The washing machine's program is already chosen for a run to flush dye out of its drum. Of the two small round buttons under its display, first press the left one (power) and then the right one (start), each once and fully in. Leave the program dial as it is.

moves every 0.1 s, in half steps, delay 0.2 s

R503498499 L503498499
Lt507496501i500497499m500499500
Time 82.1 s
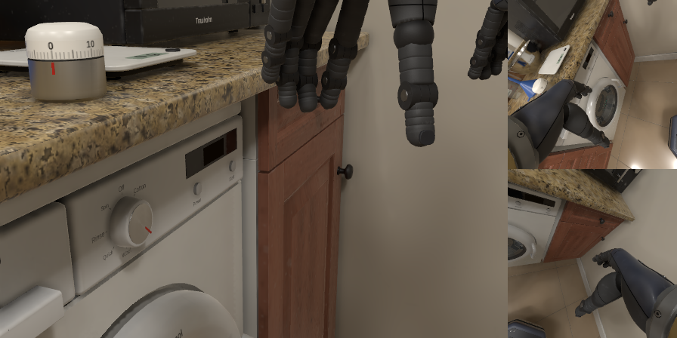C517 R577525407500600500462500593096t515488623i521606624m504606625r487607622l472604602e645524367 L522521341500600500538500407096t515512623i521394624m504394625r487393622l472396602e571526287

Lt537473501i501491496m500491499r500496499
Lt558443487i503475486m500478495r499487495l497496497
Lt549419467i505470479m500461483r497472485l494491493
Lt509413453i505473478m500465479r496470480l490484486
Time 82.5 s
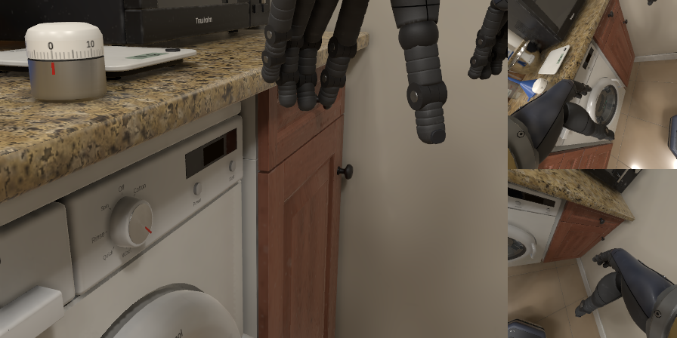C517 R577525407500600500462500593096t515488623i521606624m504606625r487607622l472604602e645524367 L522521341500600500538500407094t540498625i522389622m504388625r487391621l472395602e571526287

Lt486440464i503484485r496479484l491484485
Lt480469482i501495495m501492492l494492492
Lt489491496i501497497m501499500r499498498
Lt495503507i501509508m500524517r501512510l499502501
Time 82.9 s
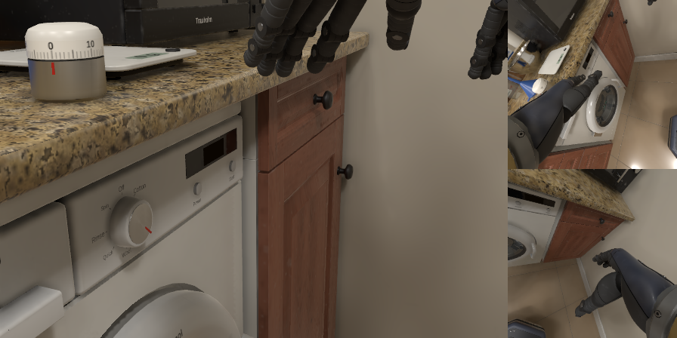C517 R577525407500600500462500593096t515488623i521606624m504606625r487607622l472604602e645524367 L522521341500600500538500407033t563401577i527359600m504348604r483358600l462381590e571526287

Lt491511513i502515512m500582518r504560521l503526514
Lt483517515i502522516m501607477r507598492l512566505
Lt476518513i502517511m501579442r506586449l516577471
Lt483511505m501530446r505541439l511550452
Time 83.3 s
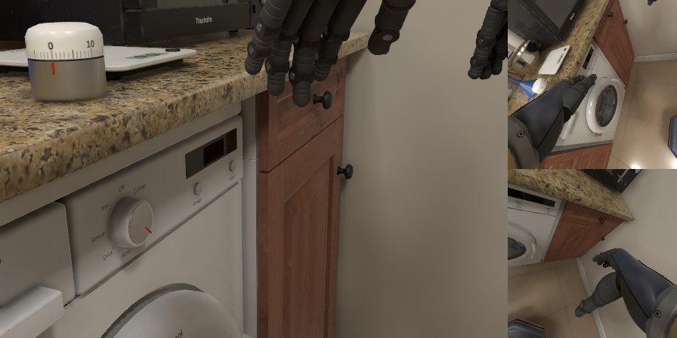C517 R577525407500600500462500593096t515488623i521606624m504606625r487607622l472604602e645524367 L522521341500600500538500407000t550410590i529374613m504430619r485421620l467413606e571526287

Lt491506501i500510505r501506464
Lt497502499i499507503m500499493l503499483
Lt499502500
Ll500500498e498492480
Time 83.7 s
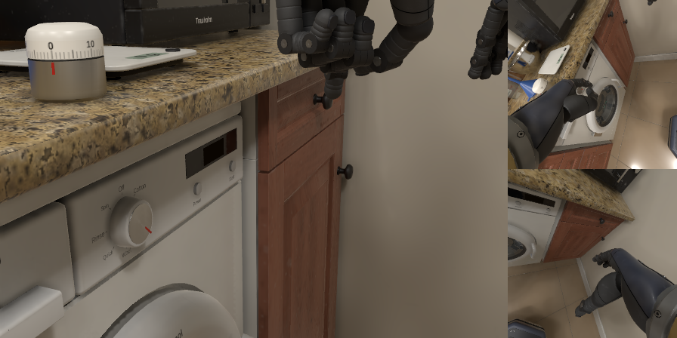C517 R577525407500600500462500593096t515488623i521606624m504606625r487607622l472604602e645524367 L522521341500600500538500407000t533420594i529389621m505460565r490463559l478463558e571526287

Ll500500499e492480449
Le484472430
Ll500499499e481466429
Le482462431
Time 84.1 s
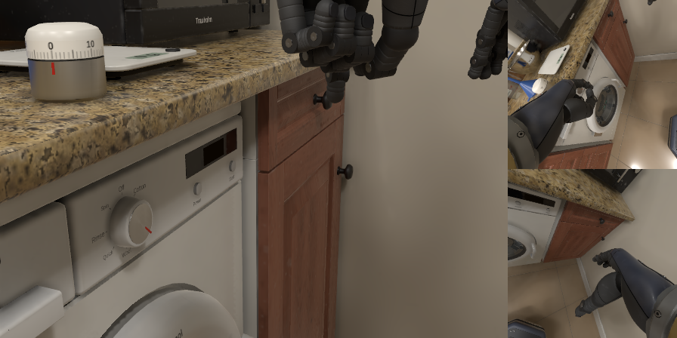C517 R577525407500600500462500593096t515488623i521606624m504606625r487607622l472604602e645524367 L522521341500600500538500407000t532422595i529390621m505460564r490463559l478463555e570524282

Le481456433
Le480452435
Le478448439
Le477444442
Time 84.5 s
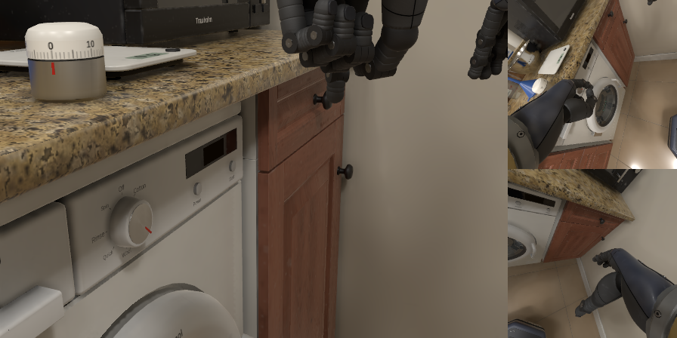C517 R577525407500600500462500593096t515488623i521606624m504606625r487607622l472604602e645524367 L522521341500600500538500407000t532422595i529390621m505460564r490463559l478462554e565515267

Le477442447
Le477438451
Le476434455
R503500499 L501512507503498503500
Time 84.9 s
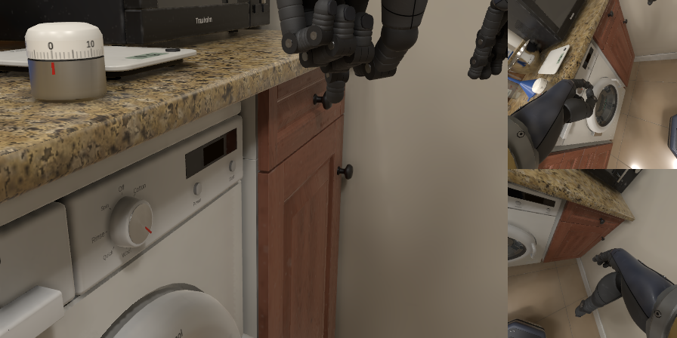C517 R577525407500600500462500593096t515488623i521606624m504606625r487607622l472604602e645524367 L522521341500600500538500407000t532422595i529390621m505460564r490463559l478462554e560503254

L497536523509492510500
L494554539513486514500
L492566549516484518500
L491572557517484520500
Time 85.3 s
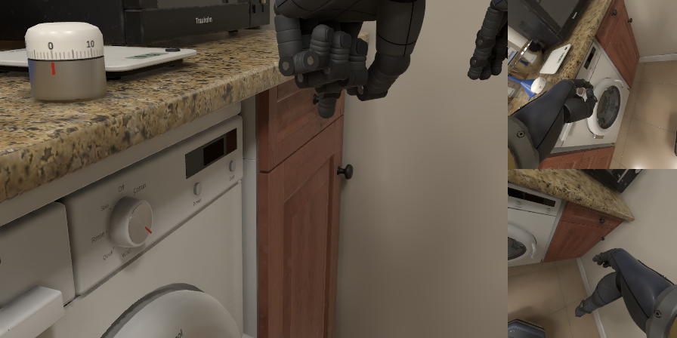C517 R577526407500600500462500593096t515488623i521606624m504606625r487607622l472604602e645524367 L521526345496600504542505409000t532422595i529390621m505460564r490463559l478462554e560497250

L489572561517484520500
L488570563519484521500
L488572564519482521500
L488570564517482520500
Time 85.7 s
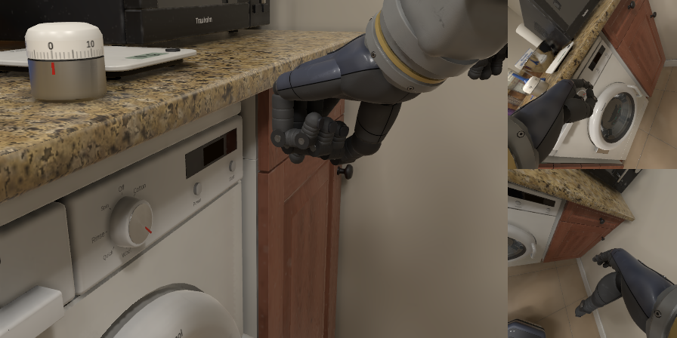C517 R577525407500600500462500593096t515488623i521606624m504606625r487607622l472604602e645524367 L518542358480597515550523417000t532422595i529390621m505460564r490463559l478462554e573507258

L485564565517484520500
L485556561516486520500e545534578
L490542550511490515500e529526565
L492530540511492511500e523518553
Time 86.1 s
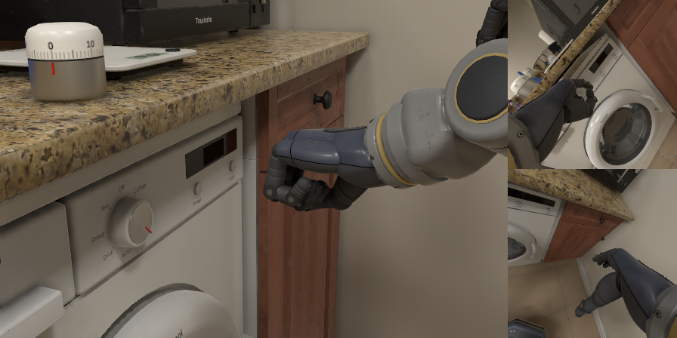C517 R577525408500600500462500593096t515488623i521606624m504606625r487607622l472604602e645524367 L514557373463590524556542428000t532422595i529390621m505460564r490463559l478462554e586517273

L490528533509492510500e523514553
L490528533509492510500e517512553
L491526535507492509500e501512544
L491522535508492508500e477514527
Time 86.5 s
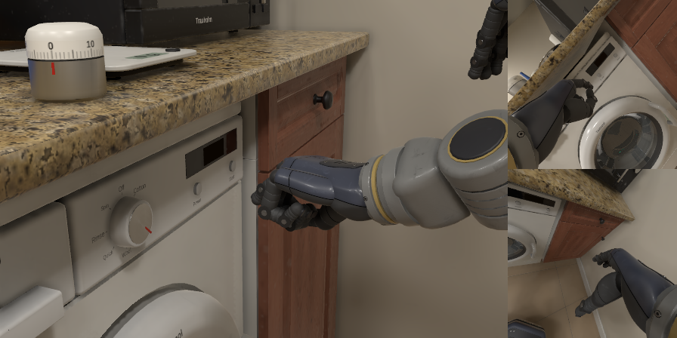C517 R577525407500600500462500593096t515488623i521606624m504606625r487607622l472604602e645524367 L511565383454585527556551435000t532422595i529390621m505460564r490463559l478462554e592522287

L488520532509492508500e459518515
L490520533509494510500e450518511
L489522537509492510500e446516520
L486522542511490511500
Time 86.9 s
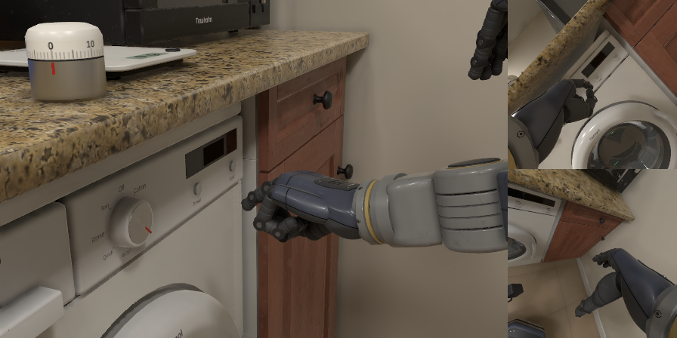C517 R577526407500600500462500593096t515488623i521606624m504606625r487607622l472604602e645524367 L508570391447580529556559442000t532422595i529390621m505460564r490463559l478462554e588525294

L491516531508494508500
L499504513
L502498501
hold
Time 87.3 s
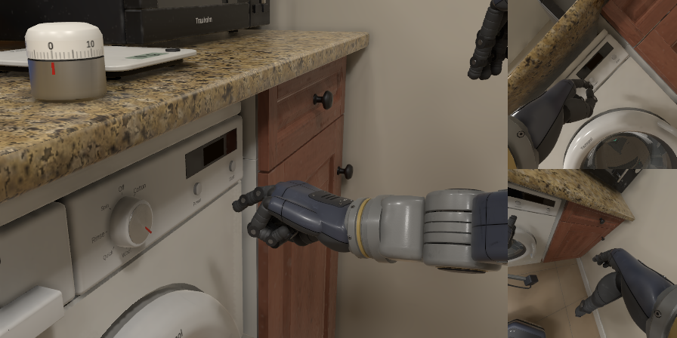C517 R577526408500600500462500593096t515488623i521606624m504606625r487607622l472604602e645524367 L506574399441574531555565448000t532422595i529390621m505460564r490463559l478462554e577528299

hold
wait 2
L502498496
hold
hold
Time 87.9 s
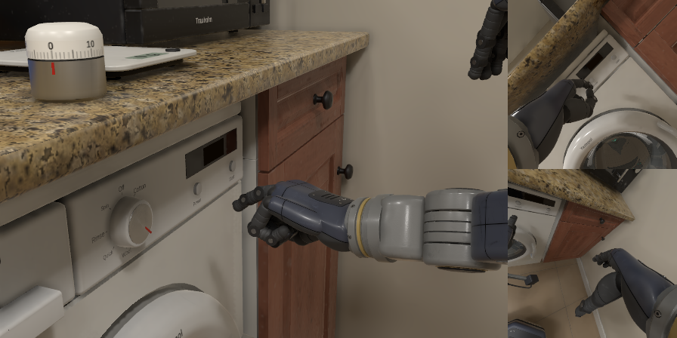C517 R577526407500600500462500593096t515488623i521606624m504606625r487607622l472604602e645524367 L506574398441574531555565448000t532422595i529390621m505460564r490463559l478462554e577528299

hold
L481492520
L462486538
L460488537
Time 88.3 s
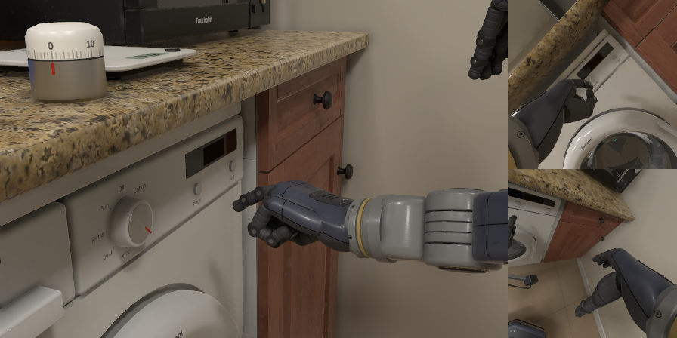C517 R577525407500600500462500593096t515488623i521606624m504606625r487607622l472604602e645524367 L506574398441574531555565448000t532422595i529390621m505460564r490463559l478462554e578528299

L467494525
L482494512
hold
hold
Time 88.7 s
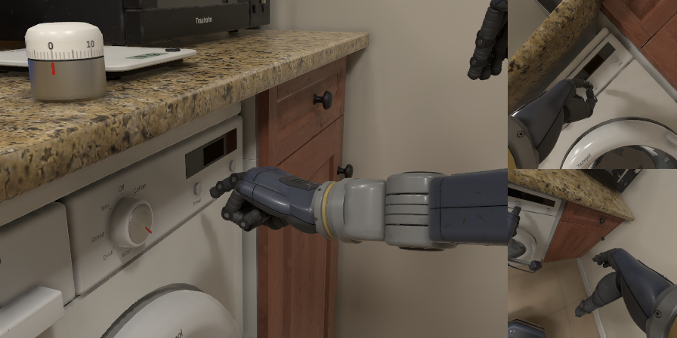C517 R577526408500600500462500593096t515488623i521606624m504606625r487607622l472604602e645524367 L498572406441574531555565448000t532422595i529390621m505460564r490463559l478462554e571529306

hold
hold
L497500501
L493498501
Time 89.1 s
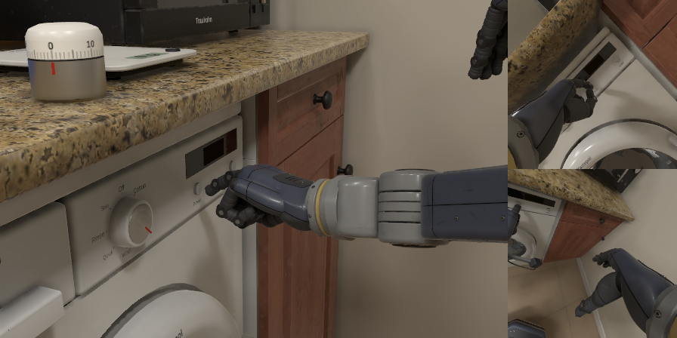C517 R577525407500600500462500593096t515488623i521606624m504606625r487607622l472604602e645524367 L497572406441574531555565448000t532422595i529390621m505460564r490463559l478462554e570529306

L491498501
L492498503
L492498503
L492498503
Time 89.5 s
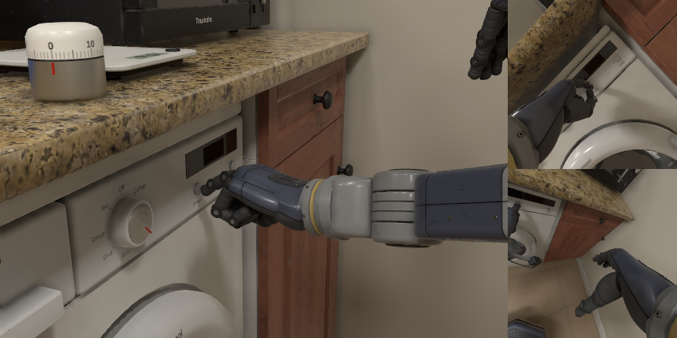C517 R577525407500600500462500593096t515488623i521606624m504606625r487607622l472604602e645524367 L495572406441574531555565448000t532422595i529390621m505460564r490463559l478462554e570529307

L490500502
L488500503i500498499
L485502504i500496499
L481502503i500496499
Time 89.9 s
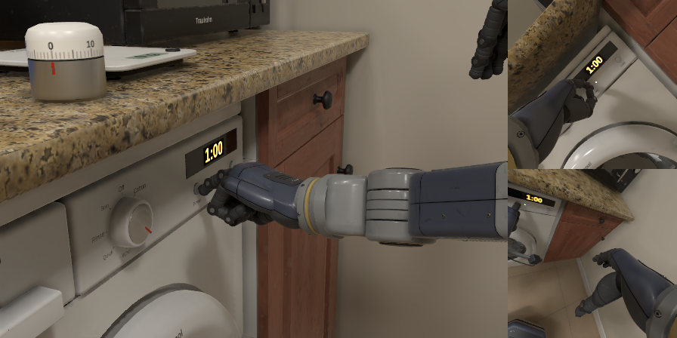C517 R577525407500600500462500593096t515488623i521606624m504606625r487607622l472604602e645524367 L494571407441574532554566448000t532422595i529393622m505460564r490463559l478462554e569529308

L499500497500500500500i500494498
L500502496499498497500
Li499492497
Li500493498
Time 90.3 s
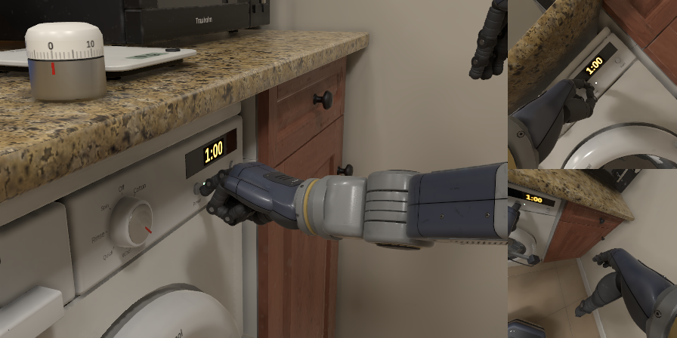C517 R577526408500600500462500593096t515488623i521606624m504606625r487607622l472604602e645524367 L494572407440573532553566447000t532422595i529394622m505460564r490463559l478462554e569529308

hold
L496498498500498500500i499492497
L498498499500496500500i499491497
L511498494i499491496
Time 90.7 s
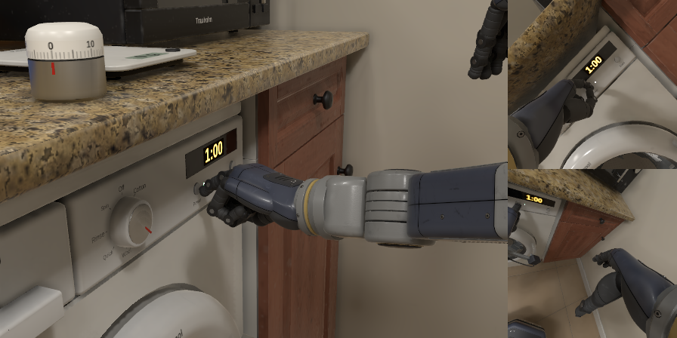C517 R577525407500600500462500593096t515488623i521606624m504606625r487607622l472604602e645524367 L494572407441574532554566447000t532422595i529393622m505460564r490463559l478462554e569529308

L527496494
L541496515i500493497
L547498542i500503501
L542500566i500506503
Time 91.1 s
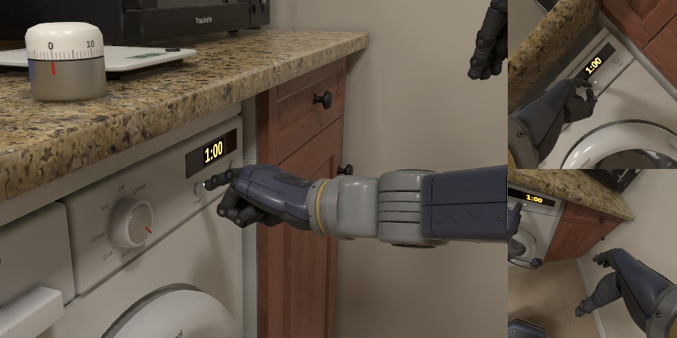C517 R577525407500600500462500593096t515488623i521606624m504606625r487607622l472604602e645524367 L498572407440574531555566448000t532422595i528384619m505460564r490463559l478462554e570529307

L533500580i500507503
L517498583
L503498573
L502496542
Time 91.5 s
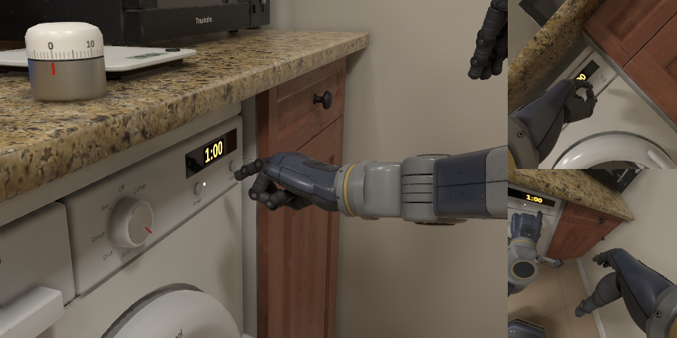C517 R577525408500600500462500593096t515488623i521606624m504606625r487607622l472604602e645524367 L506572422440574531555566448000t532422595i528389621m505460564r490463559l478462554e562529316

L502496512
hold
hold
hold
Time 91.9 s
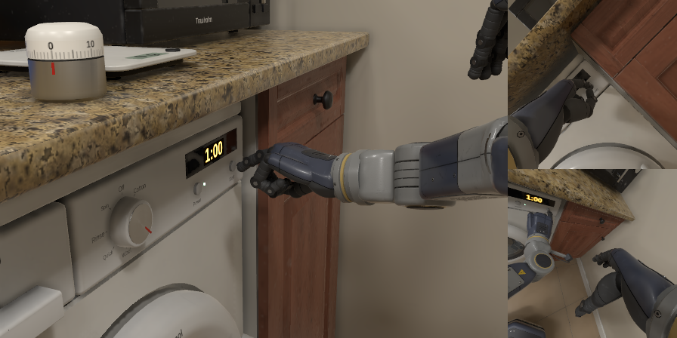C517 R577525407500600500462500593096t515488623i521606624m504606625r487607622l472604602e645524367 L506572430440574531555566448000t532422595i529390622m505460564r490463559l478462554e557527326

L497500501
L493500501
L490498502
L492498503
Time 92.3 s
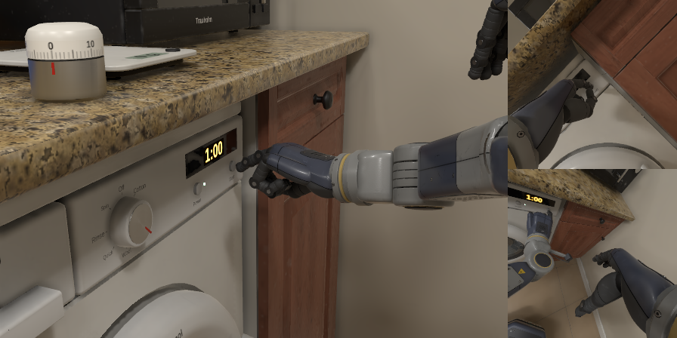C517 R577526407500600500462500593096t515488623i521606624m504606625r487607622l472604602e645524367 L506572431440574531555566448000t532422595i529390622m505460564r490463559l478462554e557527326

L490498502i500499499
L488500503
L486500503
L483502504
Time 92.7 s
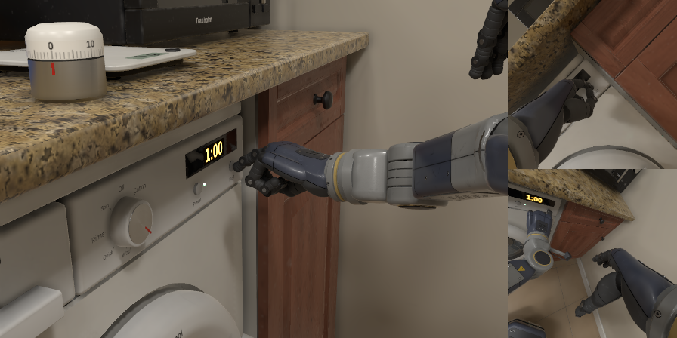C517 R577525407500600500462500593096t515488623i521606624m504606625r487607622l472604602e645524367 L505571431440574531554566448000t532422595i529393622m505460564r490463559l478462554e557527327

L481502505
L499502497499498497500
hold
Li499493498
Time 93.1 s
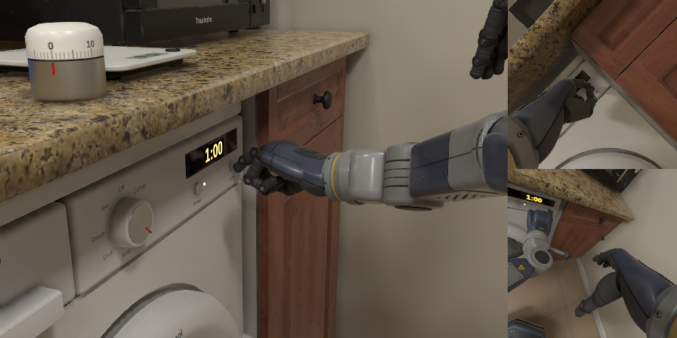C517 R578525407500600500462500593096t515488623i521606624m504606625r487607622l472604602e645524367 L504571432440573532553567448000t532422595i529396623m505460564r490463559l478462554e556526327

Li500494498
Li500493498
L496496498i499492497
L504496495
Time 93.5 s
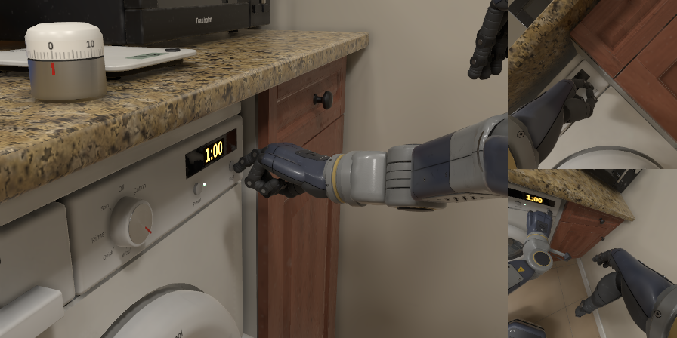C517 R577525408500600500462500593096t515488623i521606624m504606625r487607622l472604602e645524367 L505572431440574532554566448000t532422595i529393622m505460564r490463559l478462554e557527327

L523498488i499492497
L545498471
L561498448i500501500
L567498429i501505502
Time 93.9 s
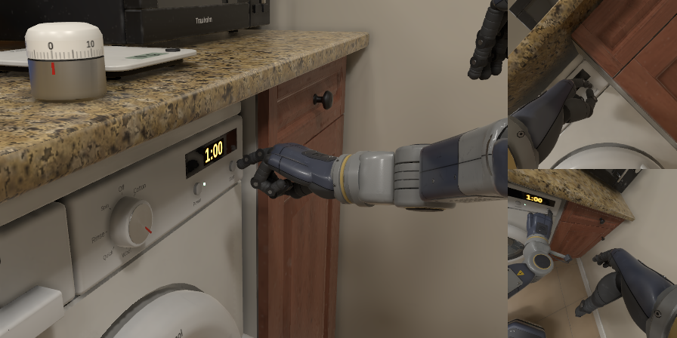C517 R577526408500600500462500593096t515488623i521606624m504606625r487607622l472604602e645524367 L509572428440574531554566448000t532422595i528384619m505460564r490463559l478462554e559528323

L562498416500498500500
L551500417i500503501
L534500430
L520500454
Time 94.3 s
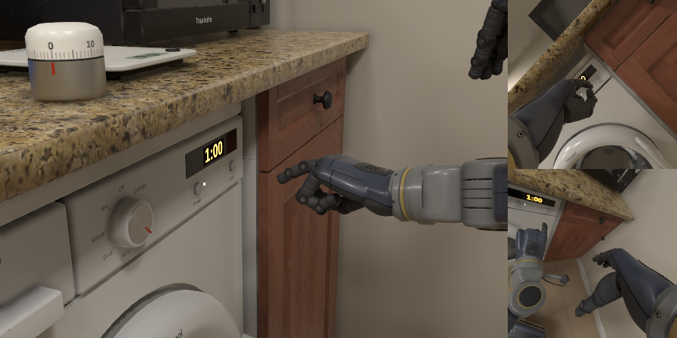C517 R577525407500600500462500593096t515488623i521606624m504606625r487607622l472604602e645524367 L521572413441574531555566448000t532422595i529389621m505460564r490463559l478462554e566529310

L509500480
hold
hold
hold
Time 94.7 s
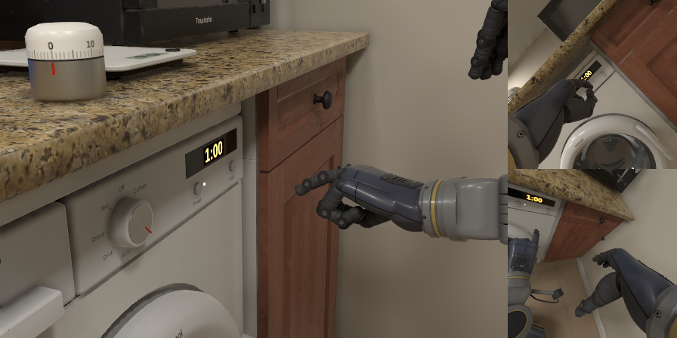C517 R577525407500600500462500593096t515488623i521606624m504606625r487607622l472604602e645524367 L525572405440574531555566448000t532422595i529390621m505460564r490463559l478462554e572528300

hold
L501498498
hold
hold
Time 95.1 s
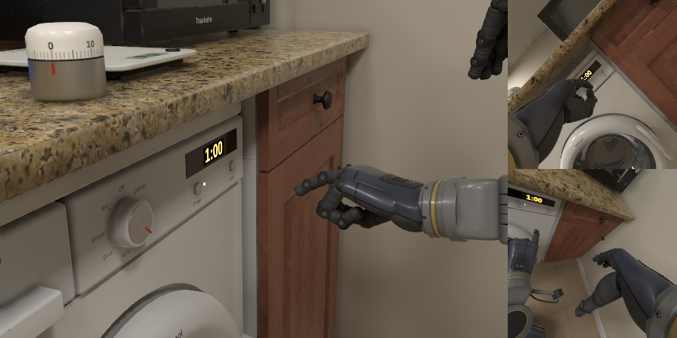C517 R577525407500600500462500593096t515488623i521606624m504606625r487607622l472604602e645524367 L525572405440574531555566448000t532422595i529390621m505460564r490463559l478462554e572528300

Lt500508509i499501501m500501505r500500501
Lt496533526i496502502m500498526r500503514l501504506
Lt490561531i494506504m499471554r498490546l501502529
Lt487571520i494506503m499447552r497452560l497477550
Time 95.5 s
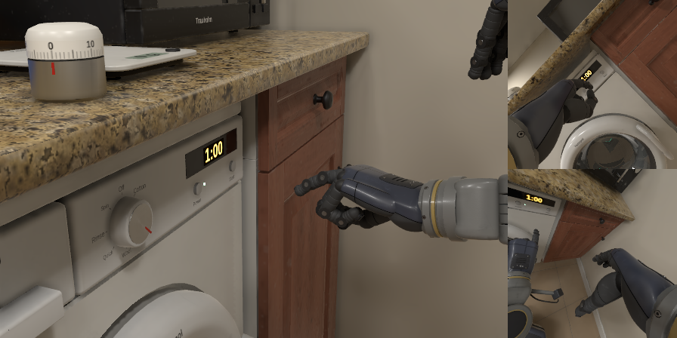C517 R577525407500600500462500593096t515488623i521606624m504606625r487607622l472604602e645524367 L525572405440574531555566448000t532432606i527391622m506461573r490464563l478463556e572528300

Lt486558503i496502501m499439531r496434545l491438542
Lt491535496m500460508l493434517
Lm500481500r501476500l498460498
Lr501487498l500484494
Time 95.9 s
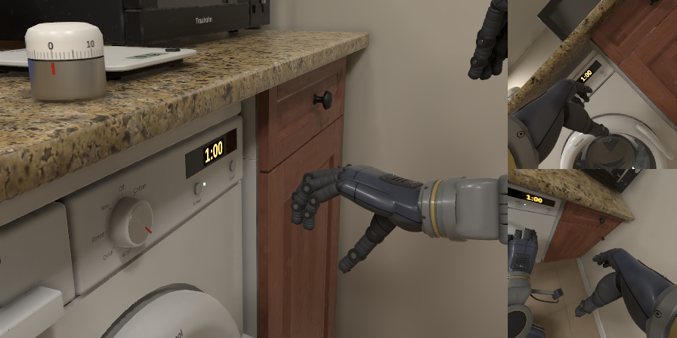C517 R577525407500600500462500593096t515488623i521606624m504606625r487607622l472604602e645524367 L525572405440574531555566448087t518502626i521395624m504405626r487412624l473424610e572528300

hold
Lr500495499l500496498
hold
hold
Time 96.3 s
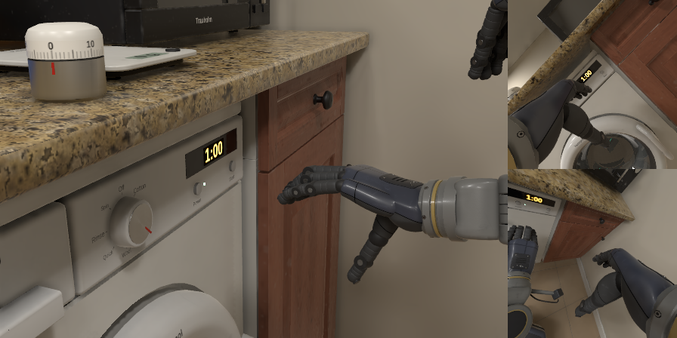C517 R577525407500600500462500593096t515488623i521606624m504606625r487607622l472604602e645524367 L525572405440574531555566448096t515512623i521394624m504394625r488394622l472397603e572528300

hold
hold
hold
hold
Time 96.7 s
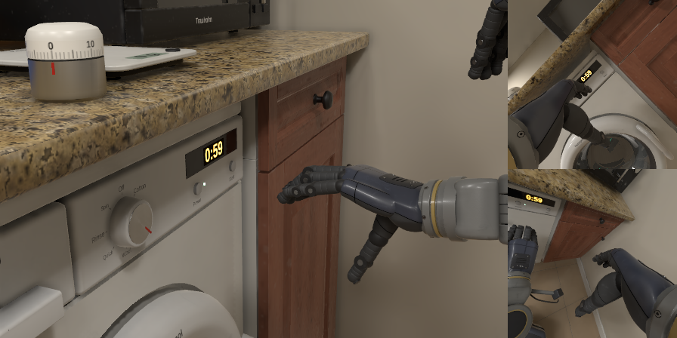C517 R577525407500600500462500593096t515488623i521606624m504606625r487607622l472604602e645524367 L525572405440574531555566448096t515512623i521394624m504394625r488393622l472396602e572528300

hold
hold
hold
hold
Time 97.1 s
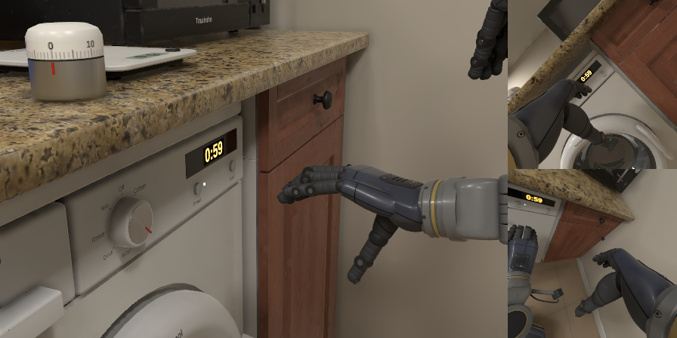C517 R577525407500600500462500593096t515488623i521606624m504606625r487607622l472604602e645524367 L525572405440574531555566448096t515512623i521394624m504394625r488393622l472396602e572528300

hold
hold
hold
hold
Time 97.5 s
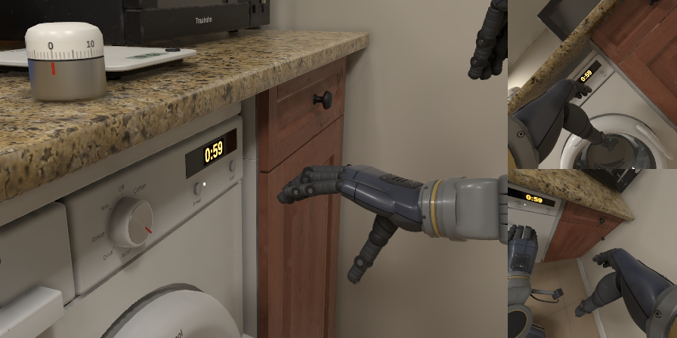C517 R577525407500600500462500593096t515488623i521606624m504606625r487607622l472604602e645524367 L525572405440574531555566448096t515512623i521394624m504394625r488393622l472396602e572528300

hold
hold
hold
hold
